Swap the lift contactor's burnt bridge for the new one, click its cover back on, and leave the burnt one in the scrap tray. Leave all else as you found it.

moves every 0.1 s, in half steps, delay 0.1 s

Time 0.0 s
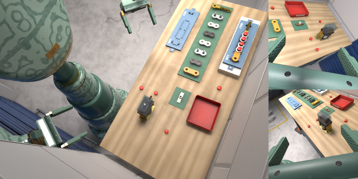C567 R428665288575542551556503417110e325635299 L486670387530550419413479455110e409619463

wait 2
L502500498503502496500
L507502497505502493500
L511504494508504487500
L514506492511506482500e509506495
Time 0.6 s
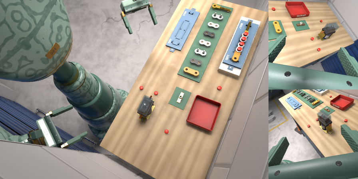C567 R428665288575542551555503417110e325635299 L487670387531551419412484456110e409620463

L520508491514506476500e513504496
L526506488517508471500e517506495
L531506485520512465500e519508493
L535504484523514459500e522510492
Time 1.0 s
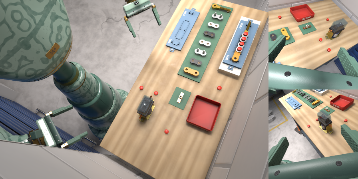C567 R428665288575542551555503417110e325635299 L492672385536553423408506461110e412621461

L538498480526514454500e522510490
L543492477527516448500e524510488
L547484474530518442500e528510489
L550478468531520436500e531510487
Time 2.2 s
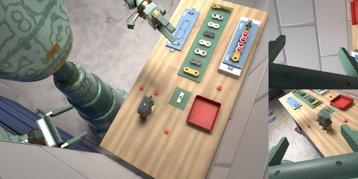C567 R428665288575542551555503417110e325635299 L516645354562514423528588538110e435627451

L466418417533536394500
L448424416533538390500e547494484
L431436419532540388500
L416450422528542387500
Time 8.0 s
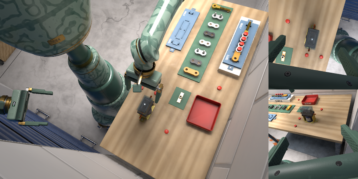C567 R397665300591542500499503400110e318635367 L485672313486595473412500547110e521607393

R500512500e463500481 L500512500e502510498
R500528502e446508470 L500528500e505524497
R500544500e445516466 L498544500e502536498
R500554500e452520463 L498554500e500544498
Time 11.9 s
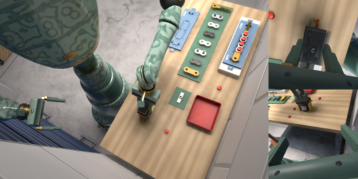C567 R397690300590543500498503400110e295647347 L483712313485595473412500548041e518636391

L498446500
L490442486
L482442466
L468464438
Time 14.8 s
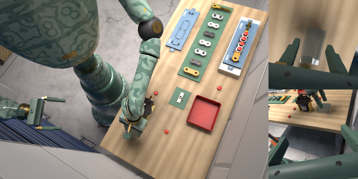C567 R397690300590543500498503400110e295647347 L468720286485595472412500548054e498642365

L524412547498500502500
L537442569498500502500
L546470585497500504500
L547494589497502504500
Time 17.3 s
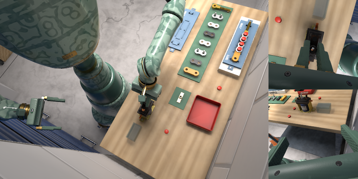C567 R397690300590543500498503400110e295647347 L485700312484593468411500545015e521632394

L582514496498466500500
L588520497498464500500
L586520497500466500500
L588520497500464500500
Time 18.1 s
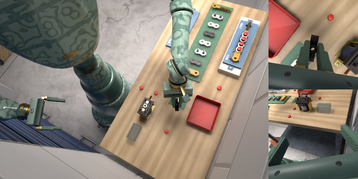C567 R397690300590543500498503400110e295647347 L521708310501593463400499497015e522631399

L588526497500464500500
L584530498500464498500
L578534497498464498500
L567536498498468498500
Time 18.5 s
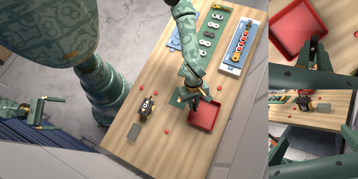C567 R397690300590543500498503400110e295647347 L541715310512593465405499467015e519635394

L551532499500474498500
L535526500500480498500
L516514501500488500500
hold
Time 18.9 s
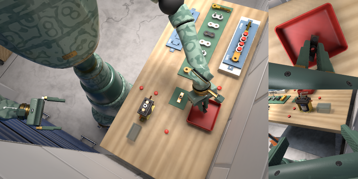C567 R397690300590543500498503400110e295647347 L549721310517593467412500453015e516637388

hold
hold
hold
L498526498
L496548499
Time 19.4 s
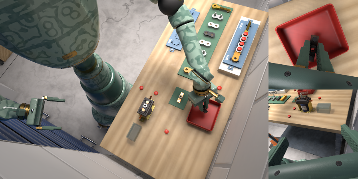C567 R397690300590543500498503400110e295647347 L549721310517593467412500453015e516637388

L496552499
L498538500
L498522502
hold
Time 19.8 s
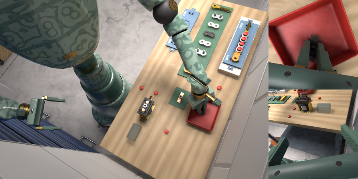C567 R397690300590543500498503400110e295647347 L549731310517593467411500454015e510641381

hold
L500498500
L500498500500500500519
hold
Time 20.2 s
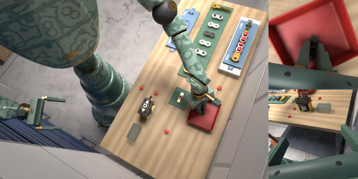C567 R397690300590543500498503400110e295647347 L549731310517593467411500453017e510641381

hold
hold
hold
L500500500
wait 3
L498478500500514500500
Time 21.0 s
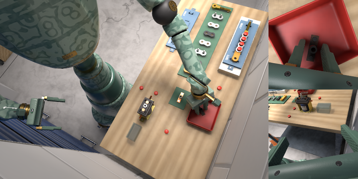C567 R397690300590543500498503400110e295647347 L549731310517593467411500453034e510641381

L498458500500528500500
L498450502502534498500
L494452501502534498500
L489458504502534500500
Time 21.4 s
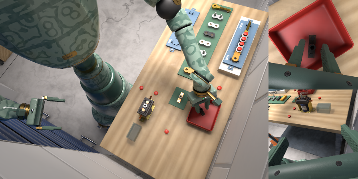C567 R397690300590543500498503400110e295647347 L548725310512593465405501468034e514638386

L482468511504534501500
L475478518504536501500
L469488525502534500500
L462498530502534500500
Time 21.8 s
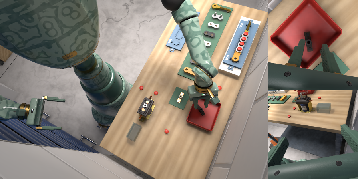C567 R397690300590543500498503400110e295647347 L545718312504594465400501493034e519634391

L458504531502534500500
L458506533502534500500
L458506533504534501500
L458504533504534501500
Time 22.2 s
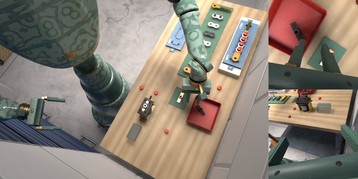C567 R397690300590543500498503400110e295647347 L535718319494594467402501521034e522632399

L460504534502534500500
L462504530502532500500
L469504525502526502500
L481502513502514502500
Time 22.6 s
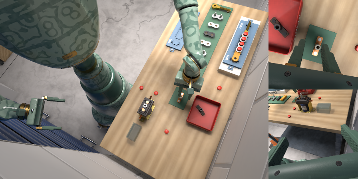C567 R397690300590543500498503400110e295647347 L528719325488595471409501542034e523630403

hold
hold
hold
L498520502500500500500
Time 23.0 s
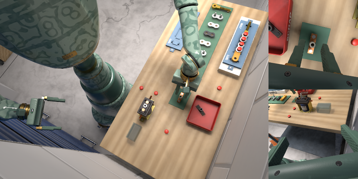C567 R397690300590543500498503400110e295647347 L526719327485595472412500547034e523630404

L496540499500502500500
L496548499
L498544500
L500536500
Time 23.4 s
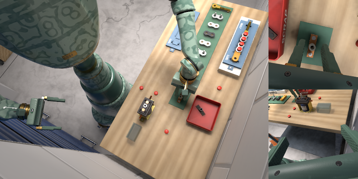C567 R397690300590543500498503400110e295647347 L525728327485595473412500548034e520635400

L500526500
L500514500
hold
hold
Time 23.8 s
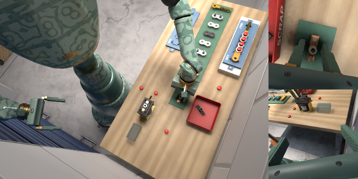C567 R397690300590543500498503400110e295647347 L525732327485595473412500548034e518637398

hold
L500500502500500500466
hold
hold
hold
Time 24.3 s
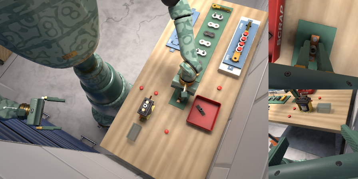C567 R397690300590543500498503400110e295647347 L525732327485595473412500548015e518637399

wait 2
L496468499
L490434496
L487408496
L477398492
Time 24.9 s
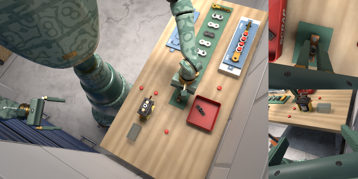C567 R397690300590543500498503400110e295647347 L524726327485595473412500548015e521633401

L460398487
L441412480
L422436472
L406462467
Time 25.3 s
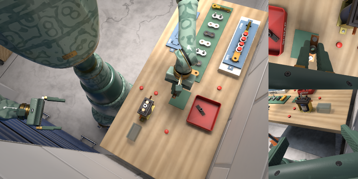C567 R397690300590543500498503400110e295647347 L516706324485595472412500548015e526624406

L396482466e483530467
L397492464
L404500467
L420504472
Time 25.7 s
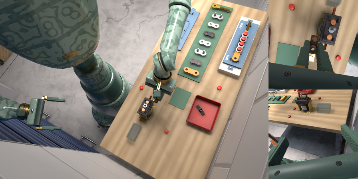C567 R397690300590543500498503400110e295647347 L496700317485595473412500548015e524629399

L444514482
L469522491
L486516498
hold
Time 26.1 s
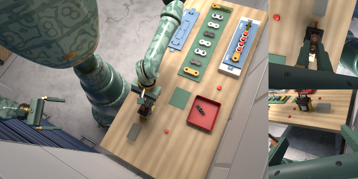C567 R397690300590543500498503400110e295647347 L483704313485595473412500548015e519635392

hold
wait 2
L502508500
L502514500
L502520500
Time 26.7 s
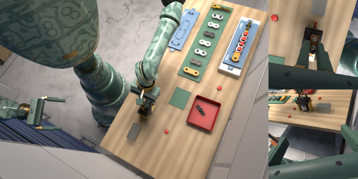C567 R397690300590543500498503400110e295647347 L483704313485595473412500548015e519635392

L502524502
L500526502
L500526502
L500518502
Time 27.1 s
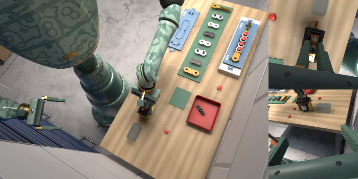C567 R397690300590543500498503400110e295647347 L483709312485595472412500548015e517637392

hold
hold
hold
L502504502502500500540
L502504502502500500540
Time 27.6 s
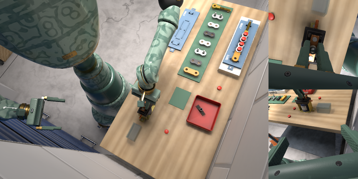C567 R397690300590543500498503400110e295647347 L483711312485595472412500548015e516638392

L502504502500500500540
L500500500500500500514
hold
hold
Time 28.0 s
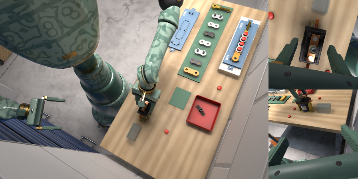C567 R397690300590543500498503400110e295647347 L483712313484595473412499548062e516638392

hold
hold
L497472495
L492448486
L477458457
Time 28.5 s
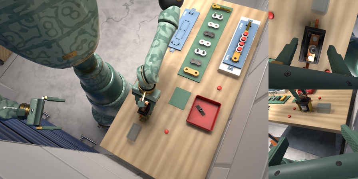C567 R397690300590543500498503400110e295647347 L482708312484595473412499548062e518636391

L460484428
L450508414
L452524414
L460538428
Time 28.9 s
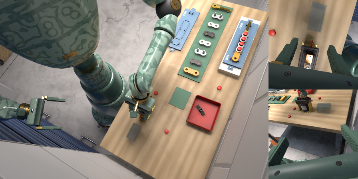C567 R397690300590543500498503400110e295647347 L474706297484595473412499548062e509639375

L467548444
L478546462498500498500
L486536477
L493520491
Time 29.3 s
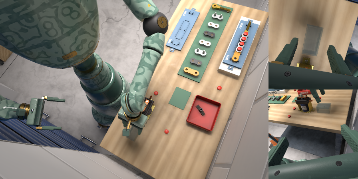C567 R397690300590543500498503400110e295647347 L468715286485595473412500548062e498642366

L498506498500500500500
hold
hold
L502522502
